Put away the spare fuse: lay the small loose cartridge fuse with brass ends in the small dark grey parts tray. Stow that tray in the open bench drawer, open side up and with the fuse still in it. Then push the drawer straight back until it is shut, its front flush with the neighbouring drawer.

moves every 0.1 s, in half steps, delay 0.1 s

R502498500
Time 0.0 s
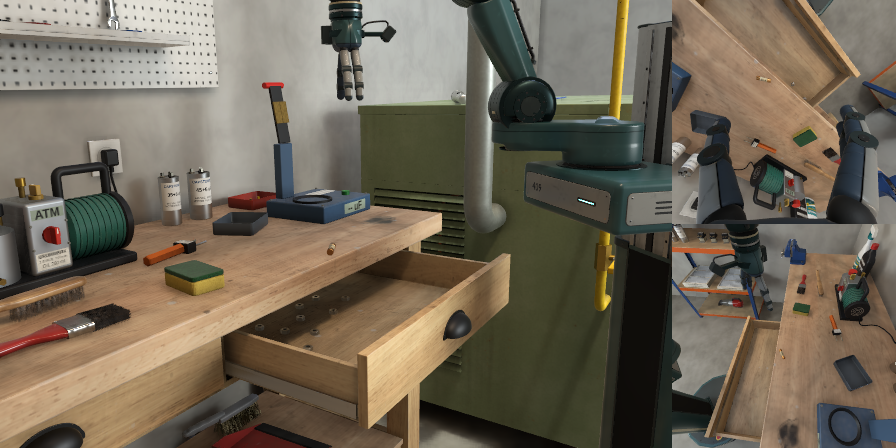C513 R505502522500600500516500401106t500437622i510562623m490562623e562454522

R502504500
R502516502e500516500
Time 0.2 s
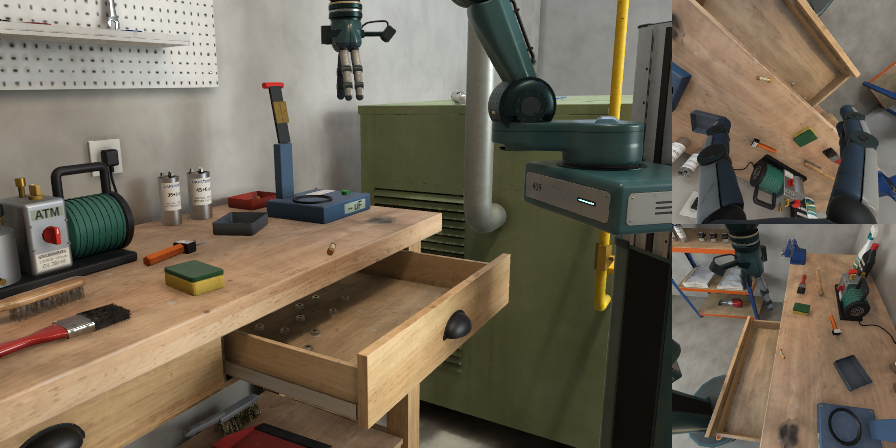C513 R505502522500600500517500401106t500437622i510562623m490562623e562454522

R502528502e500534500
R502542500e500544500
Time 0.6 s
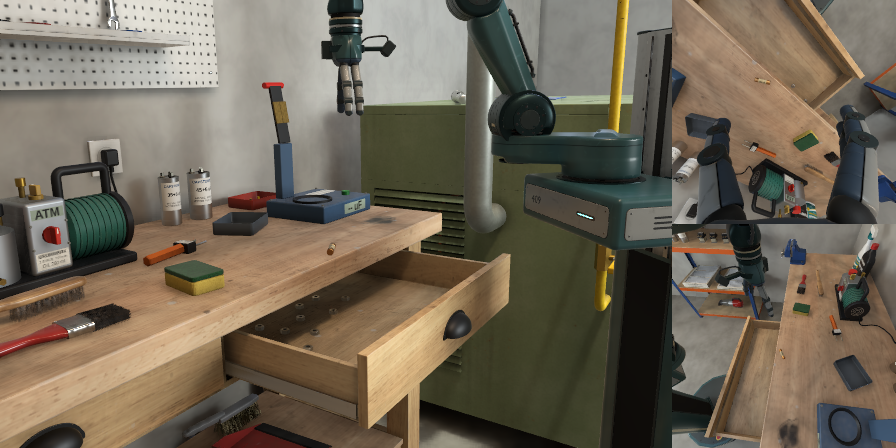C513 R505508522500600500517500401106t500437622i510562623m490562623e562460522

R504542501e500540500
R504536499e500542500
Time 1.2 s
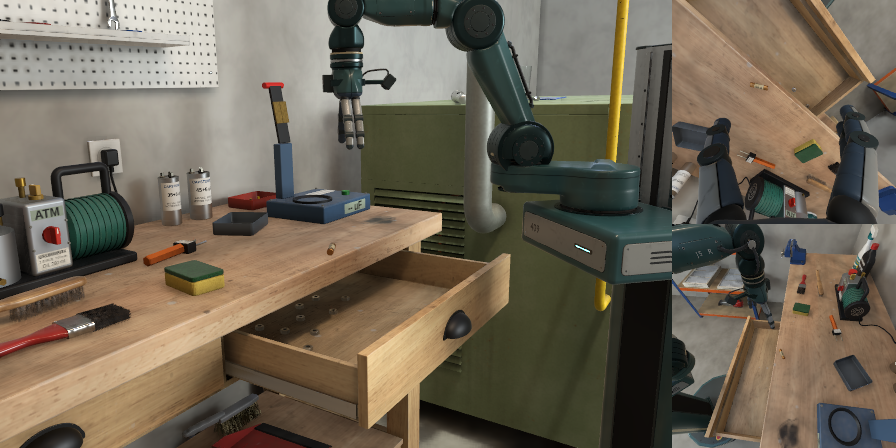C513 R505523522500600500516500401106t500437622i510562623m490562623e563473522

R502532502e498542498
R502516502e498532498
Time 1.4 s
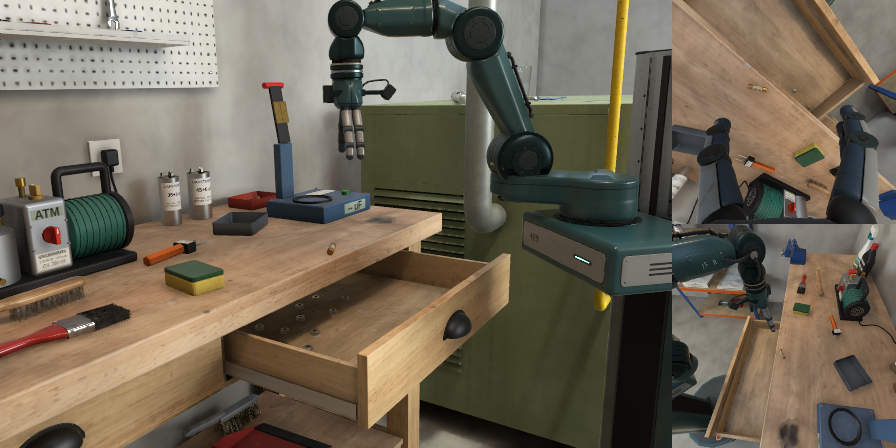C513 R505528522500600500516500401106t500437622i510562623m490562623e563478522

hold
R502498500
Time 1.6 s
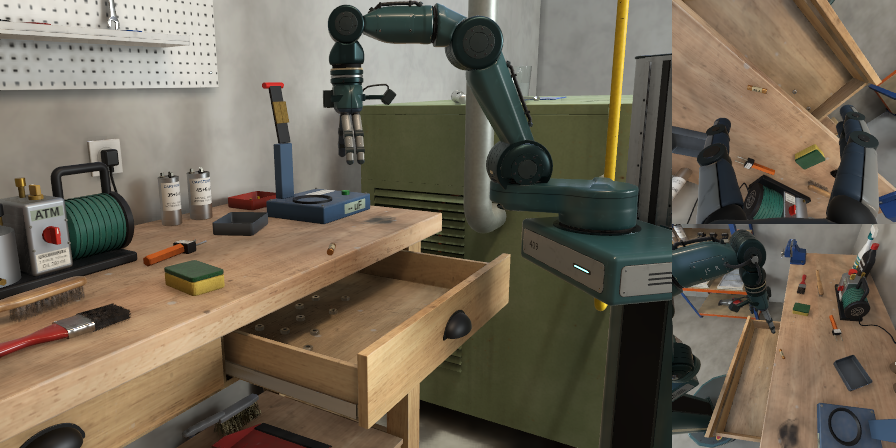C513 R505529522500600500516500401106t500437622i510562623m490562623e562482522

hold
hold
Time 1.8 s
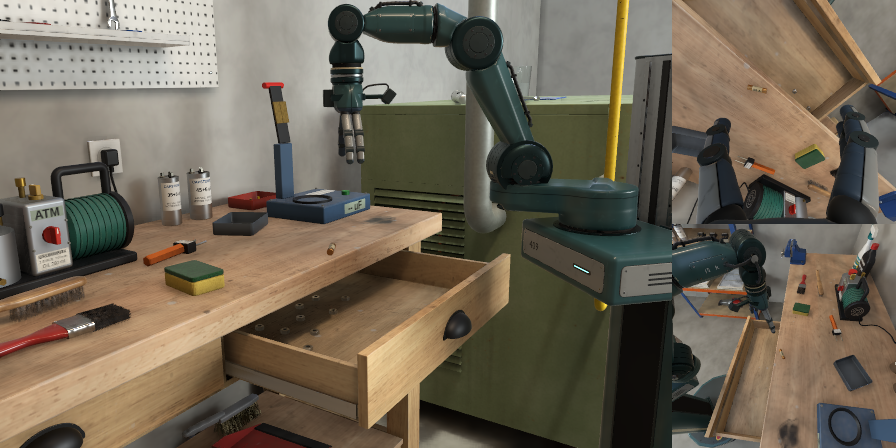C513 R505529522500600500516500401106t500437622i510562623m490562623e562482522

R500500502
R488504516505498503500
R475506532509494507500
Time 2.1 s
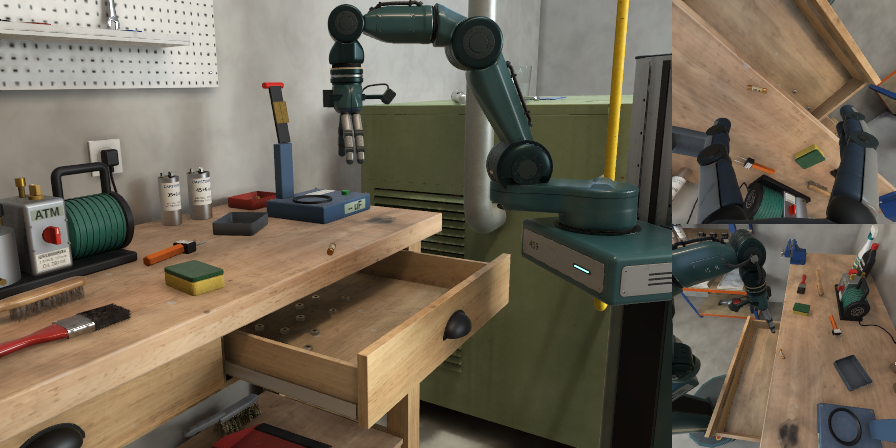C513 R505529522500600500517500401106t500437622i510562623m490562623e562482522

R459510547516488512500
R450512558523484517500
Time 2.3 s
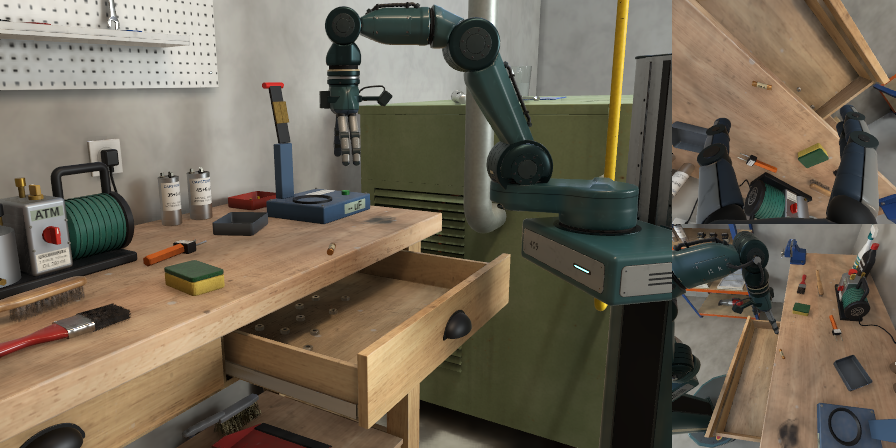C513 R503529524498600502518503402106t500437622i510562623m490562623e561483522

R445512563527484518500
R445512563529482520500
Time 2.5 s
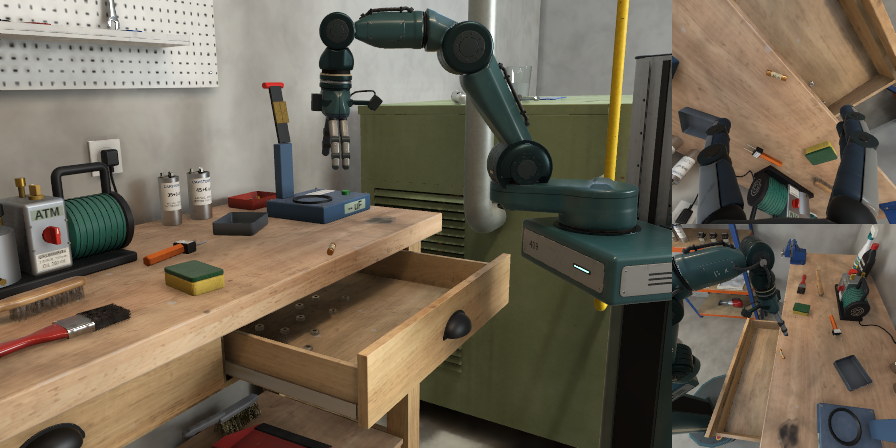C513 R497531532492599511524513404106t500437622i510562623m490562623e558484523

R445514563529482520500
R447514563529482520500
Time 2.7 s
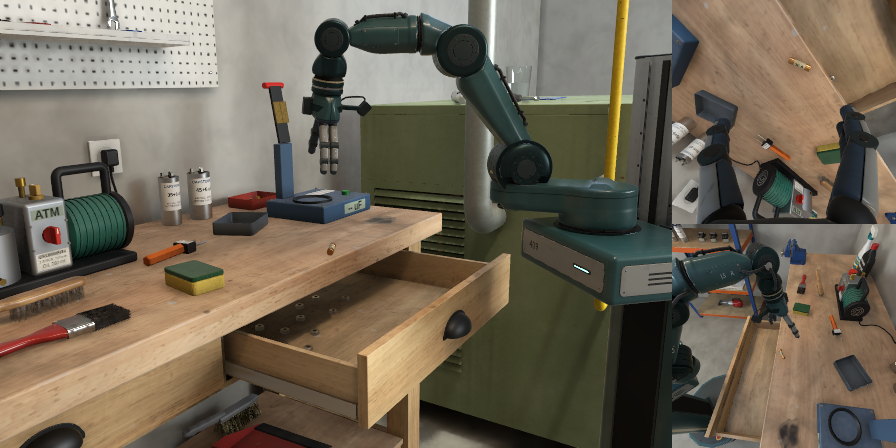C513 R490533539484597521528524407106t500437622i510562623m490562623e556485524

R445514563530482522500
R445514563530480522500
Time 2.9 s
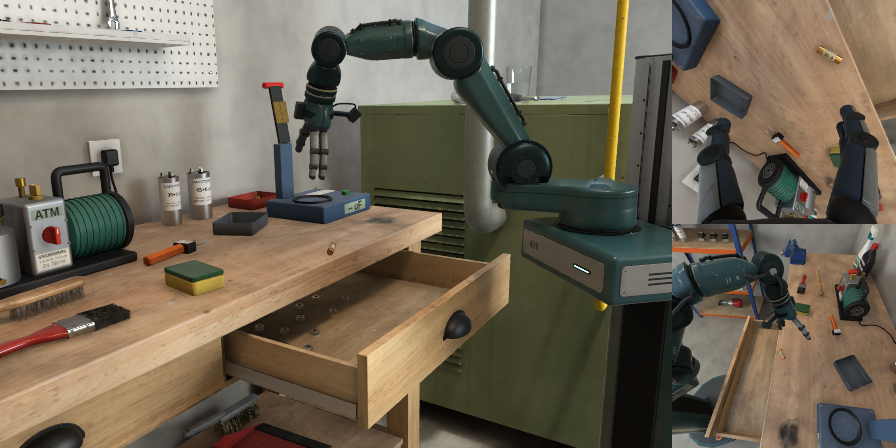C513 R484534546476593529532536413106t500437622i510562623m490562623e555486525

R445516563529480520500
R445518561529482520500
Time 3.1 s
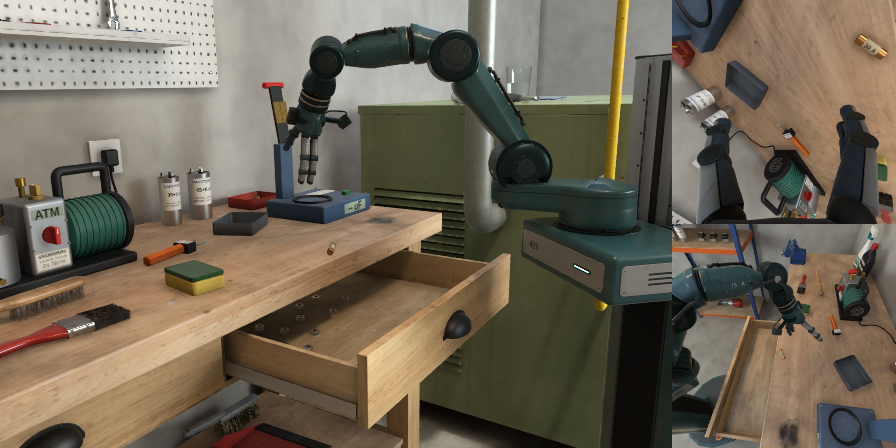C513 R478536553467587537535548419106t500437622i510562623m490562623e554487527

R445518563530482522500
R447518563528480522500
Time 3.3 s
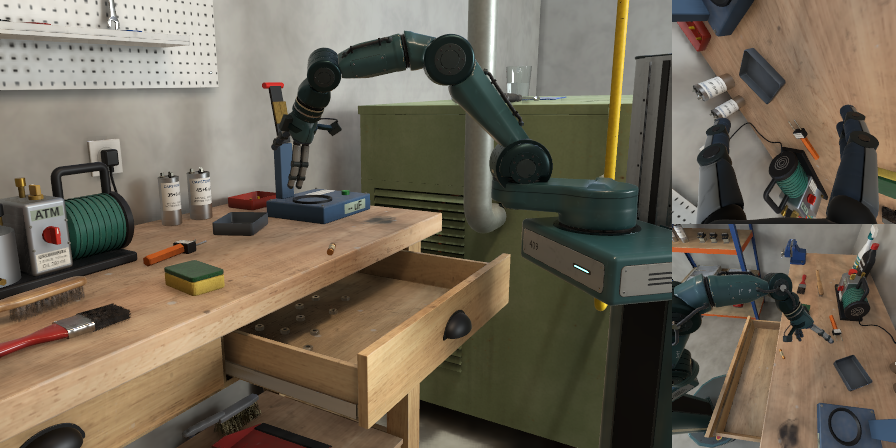C513 R473537558461582542537556425106t500437622i510562623m490562623e552489529

R447518563527480520500
R445520563529482520500
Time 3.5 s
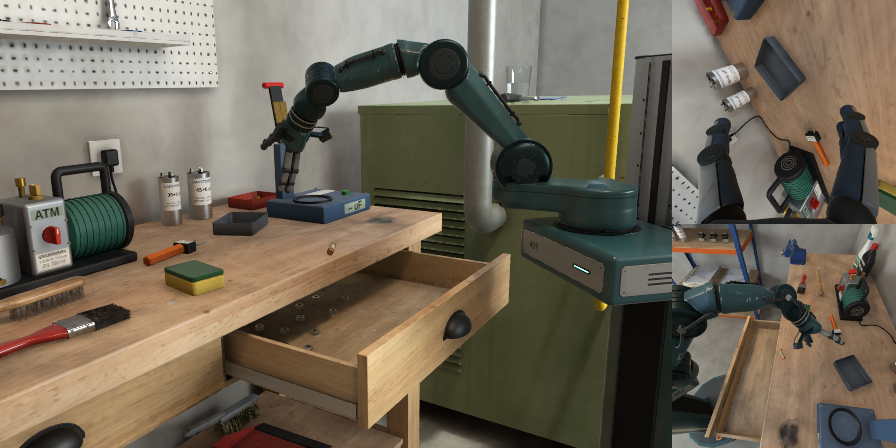C513 R467539565452574547537566435106t500437622i510562623m490562623e550491531

R445522563530482522500
R445522563530482522500
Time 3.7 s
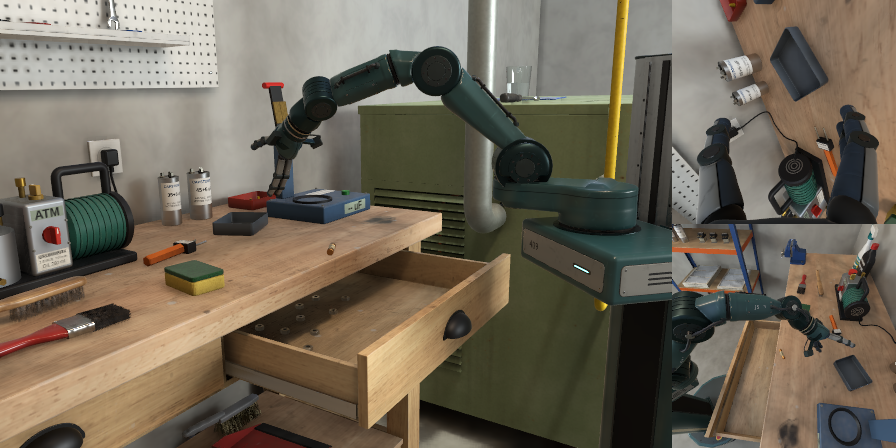C513 R459542574442563552536577447106t500437622i510562623m490562623e547494534

R447524563529480520500e475564548
R447526563527480520500
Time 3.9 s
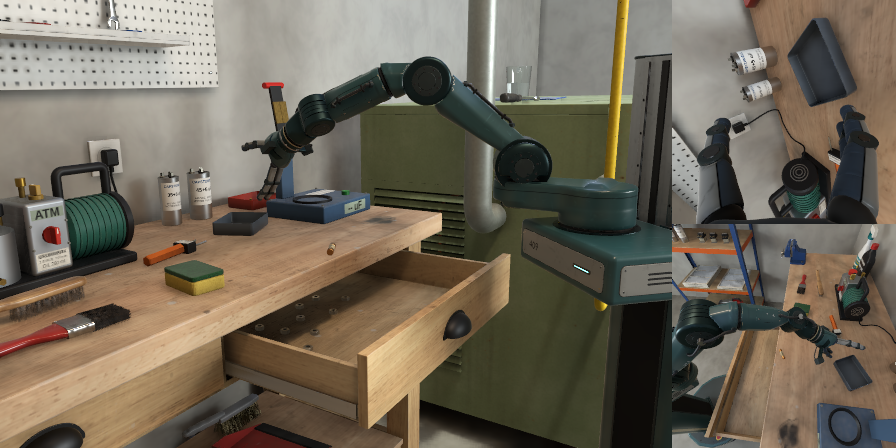C513 R454544579436555553534583455106t500437622i510562623m490562623e544498538

R447528563527482520500
R448530557525482520500
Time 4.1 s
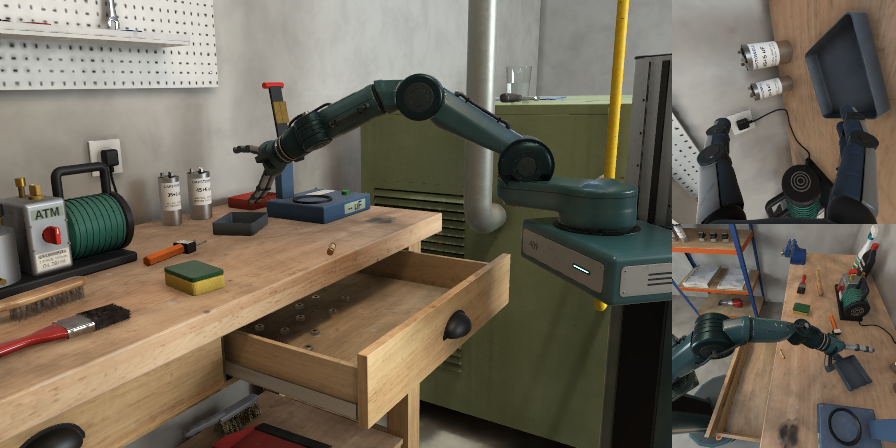C513 R447547588427542554530590470106t500437622i510562623m490562623e542507544

R458526545519486515500
R471518533512492510500
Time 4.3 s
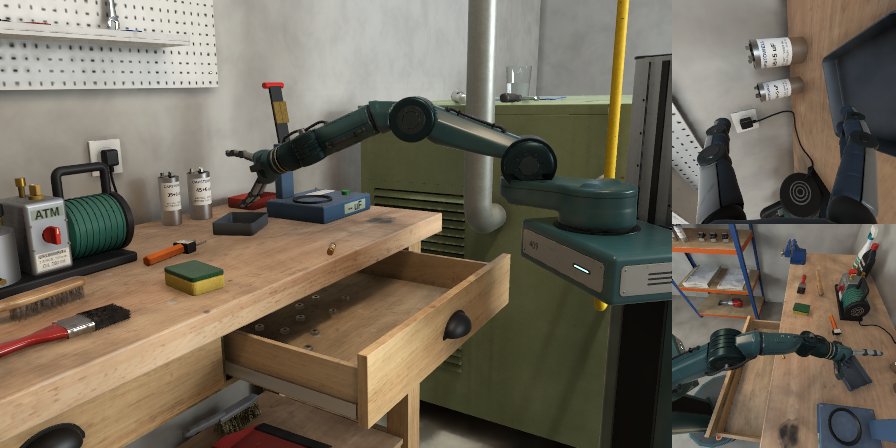C513 R442549593423535553527594478106t500437622i510562623m490562623e539518549

R486508516507496505500
hold
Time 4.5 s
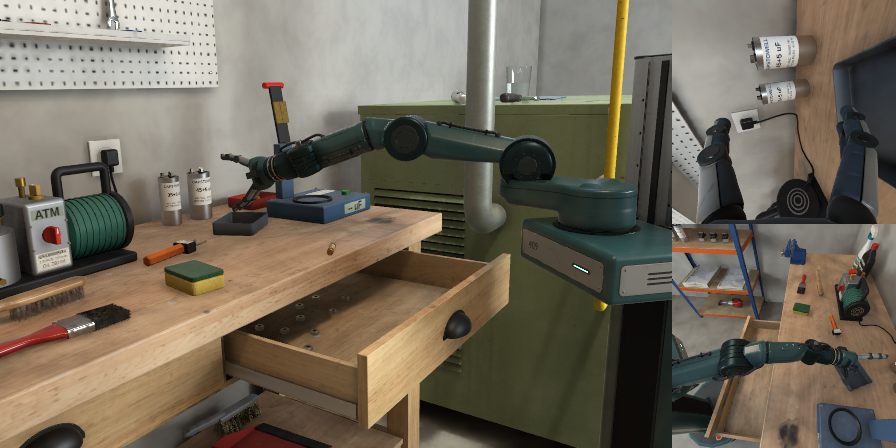C513 R437552598419527551523596485106t500437622i510562623m490562623e537526551

hold
hold
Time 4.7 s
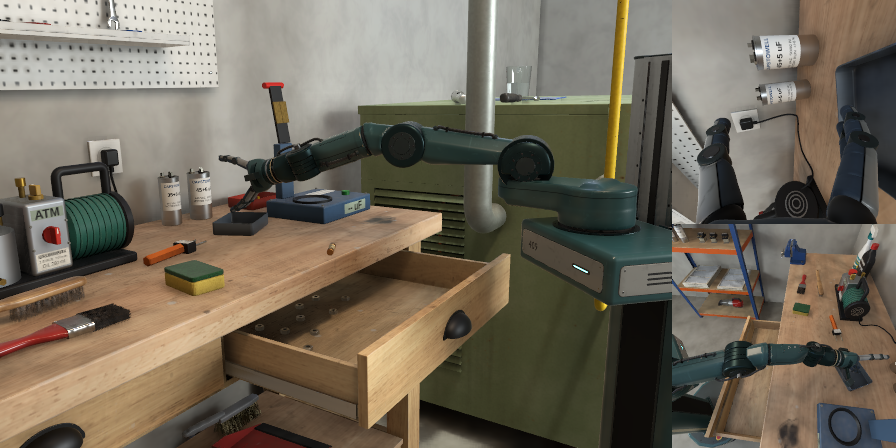C513 R436553599418526551522596486106t500437622i510562623m490562623e537528551

R502498498
hold
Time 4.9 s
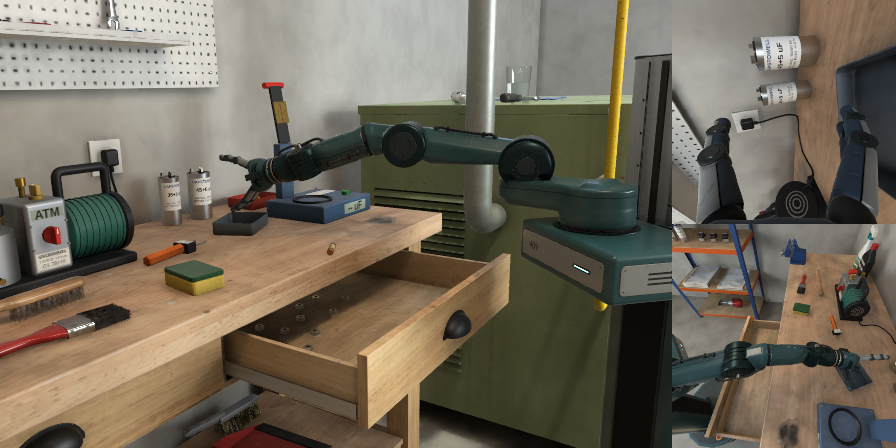C513 R437553599418526551522597486106t500437622i510562623m490562623e537528551

R502508498
R506524497
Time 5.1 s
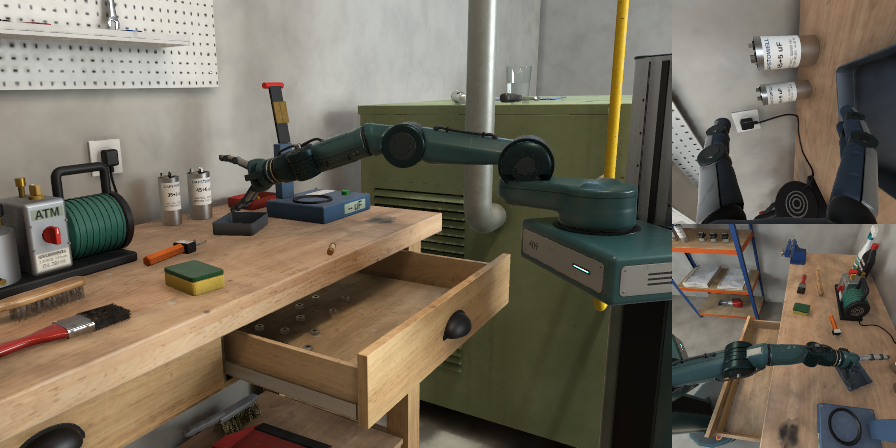C513 R436553599418526551522597486106t500437622i510562623m490562623e537528551

R508536497
R506538499
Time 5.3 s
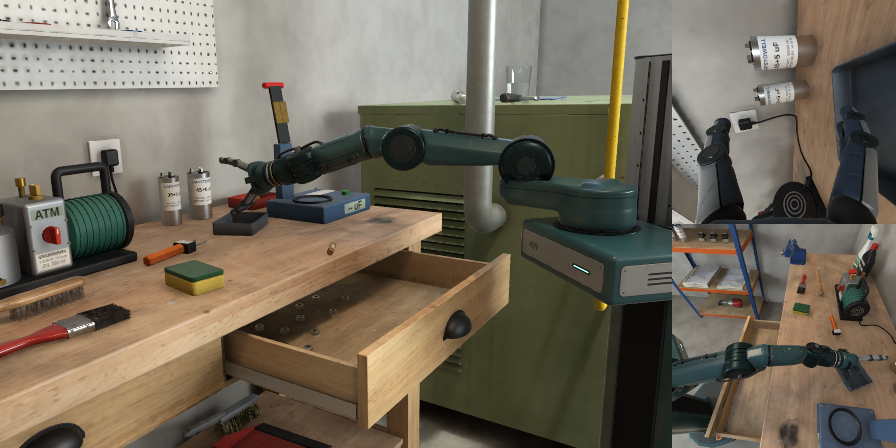C513 R436556599418526551522597486106t500437622i510562623m490562623e537530551

R504532497
R504524497
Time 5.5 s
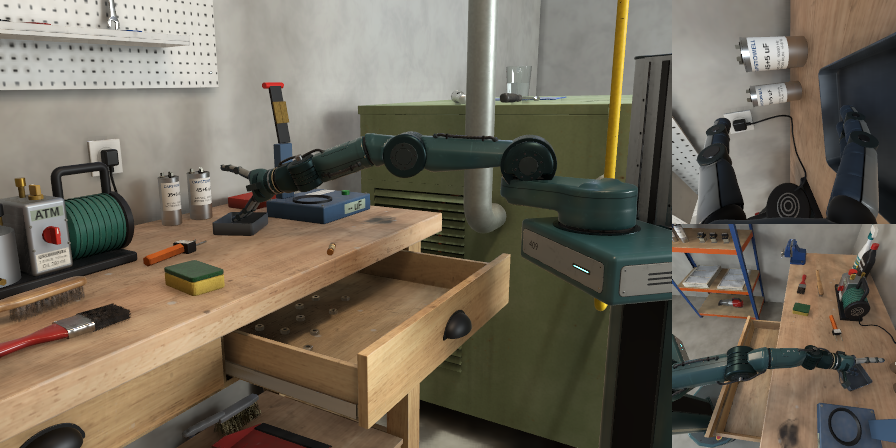C513 R437560599418526551522597486106t500437622i510562623m490562623e537534552

R504514497
hold
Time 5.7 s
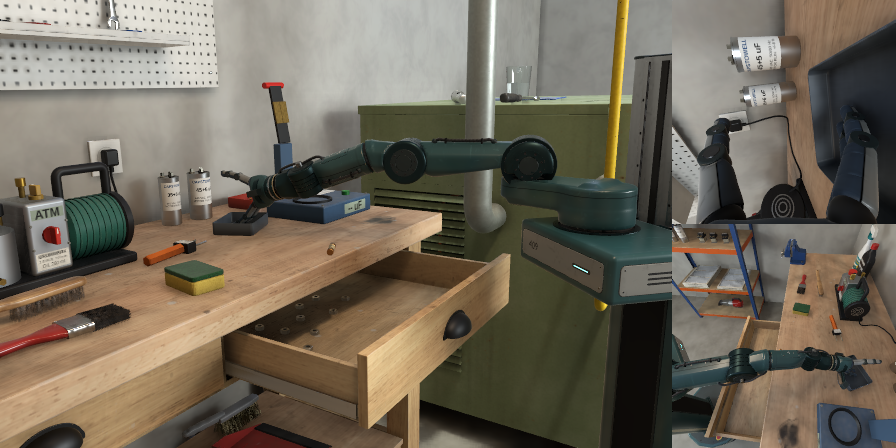C513 R437562599418526551522597486106t500437622i510562623m490562623e537537552

R502504500i500503499m500503499
hold
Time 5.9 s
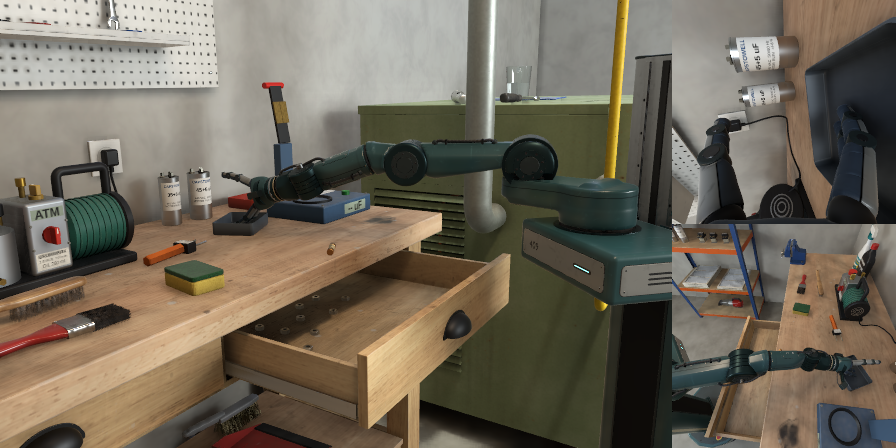C513 R437563598418526551522597486106t500437622i510560624m490560624e537538552

Ri500505498m500505498
R508502497m500506498
R517502491i500506497m500506497
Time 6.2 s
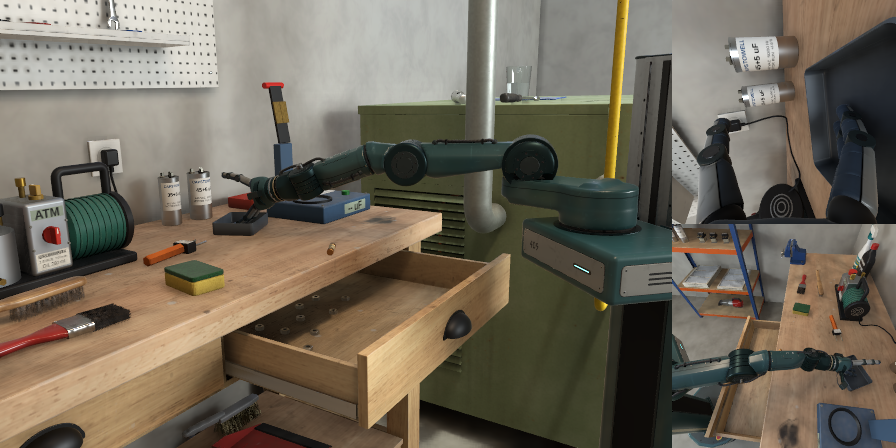C513 R437563598418526551522597486106t500436622i510559625m490559625e537537552

R532502485i500507497m500507497
R545502477i500508497m500508497
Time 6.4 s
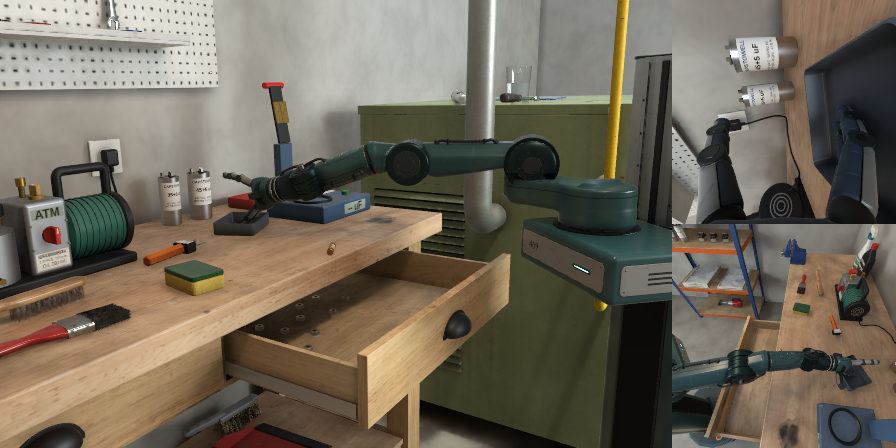C513 R438564598418526551522597486106t500436622i510559625m490559625e539537552

R556502471i500509496m500509496
R562502468i500509496m500509496
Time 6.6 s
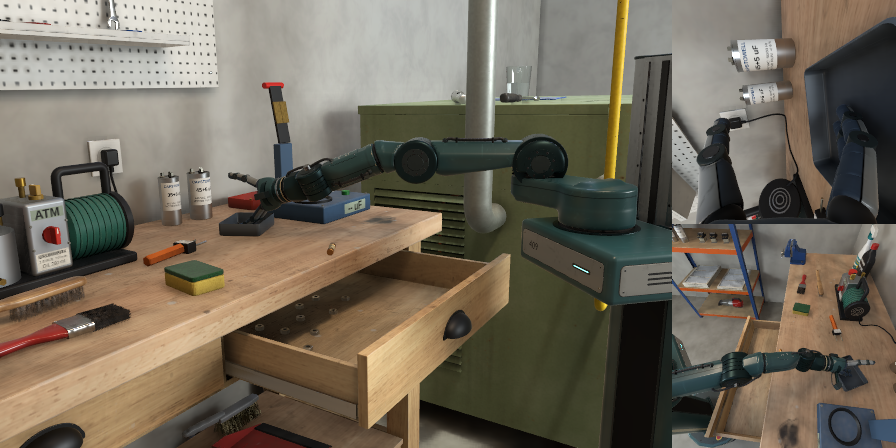C513 R443563596418525551522597487106t500436622i510559624m490559624e544536553

R563504466i500509496m500510496
R563504466i500510496m500510496
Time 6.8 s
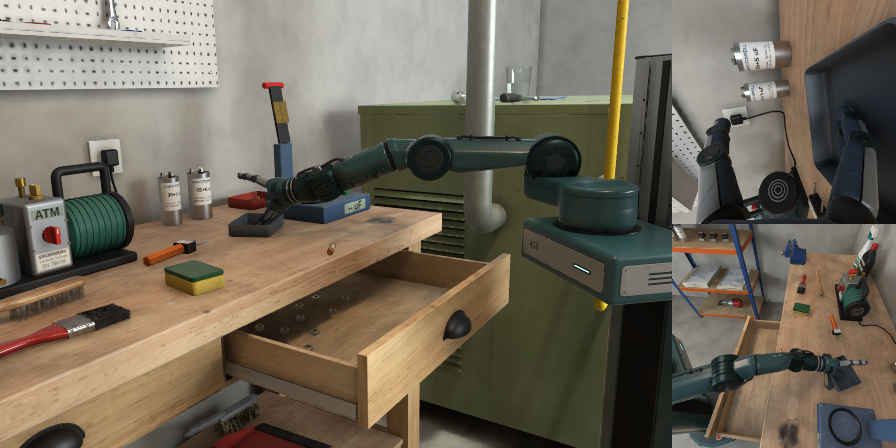C513 R449563592418525551521597487106t500436622i510560624m490560624e550535552

R561504466
R561506466i500510496m500510495
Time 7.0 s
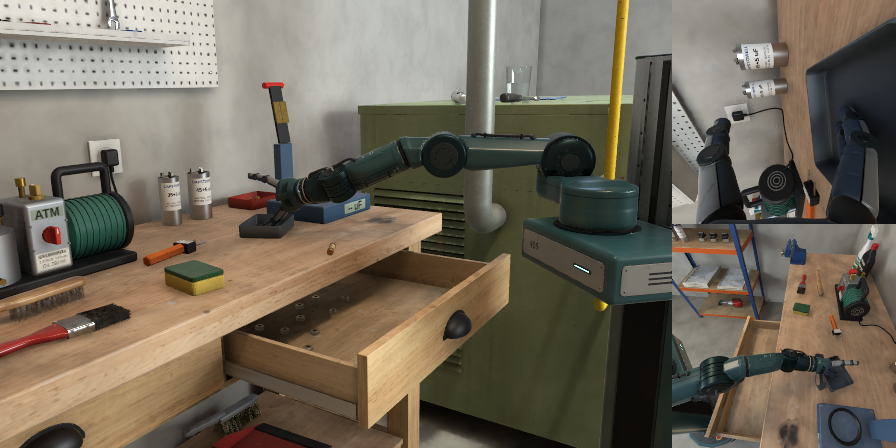C513 R454563590418525551521597487106t500436622i510561624m490560624e557533551

R562508468m500510495
R560506468e528426485
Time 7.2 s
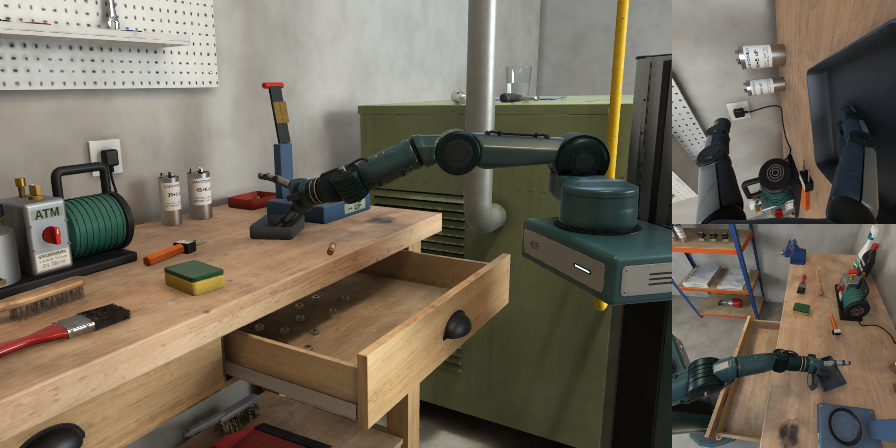C513 R462563586418525551521597487106t500436622i510561624m490561624e563532549

R558506467i500510495
R557506465i500510495m500510495
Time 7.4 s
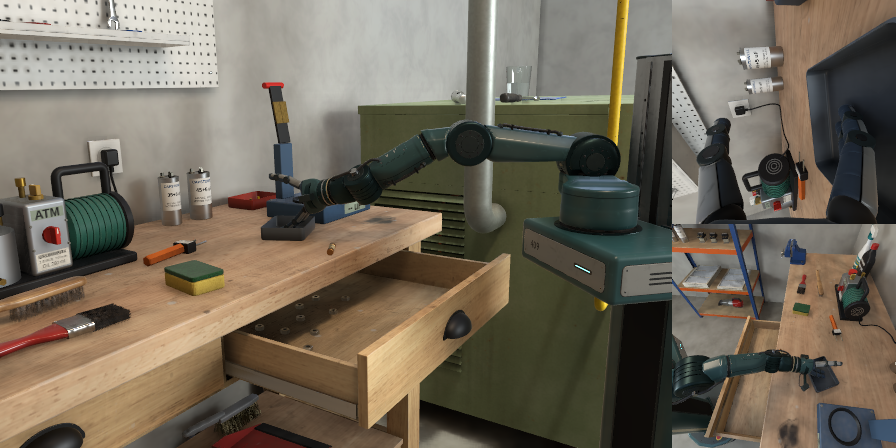C513 R467563583418525551521597487106t500436622i510561624m490561624e567525547

R560506468i500510495m500510495
R556506471m500511495
